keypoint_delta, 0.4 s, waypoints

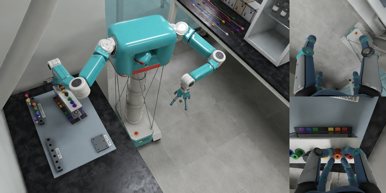R -448 1319 1065, 0 100 0, 10 0 99, 26, tips 0 -20 123, 20 0 123, 0 20 123, -20 0 123. L 373 1331 1014, 0 100 0, -90 0 -44, 126, tips 0 73 123, 73 0 123, 0 -73 123, -73 0 123. Base. Camera 1483, 7 79 61, 100 -9 0

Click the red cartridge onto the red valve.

R441482495497500494503500506t500497500i503500500m500503500r497500500 L500500500 B500500500
